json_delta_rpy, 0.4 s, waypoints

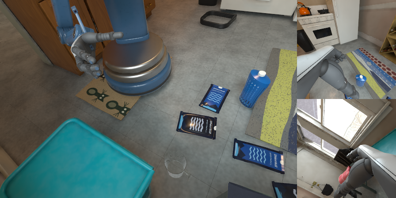R 662 30 724, 44 89 12, 90 -44 1, 136, tips 21 -15 175, 30 148 177, 6 149 178, -18 150 173, -40 147 146. L 410 597 748, 34 34 -88, 71 -70 0, 136, tips 21 15 175, 30 -148 177, 6 -149 178, -18 -150 173, -40 -147 146. Camera 1134 203 1009, -62 -9 -78, 3 99 -14

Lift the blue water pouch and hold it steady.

{"right": {"position": {"x": -0.1, "y": 0.1, "z": -70.7}, "rotation": {"roll": 0.1, "pitch": 0.0, "yaw": 0.0}, "thumb": {"thumb_x": -0.1, "thumb_y": 0.0, "thumb_z": 0.0}}, "left": {"position": {"x": -0.5, "y": 0.3, "z": -69.8}, "rotation": {"roll": 0.0, "pitch": -0.1, "yaw": 0.0}}}
